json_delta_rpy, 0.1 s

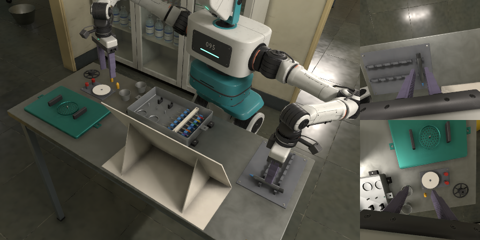R 456 -294 986, 0 0 -100, -12 -99 0, 70. L 374 482 916, 0 0 -100, 98 19 0, 29. Base. Camera 1078 686 1714, -56 -50 -66, -70 72 5

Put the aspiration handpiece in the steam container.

{}
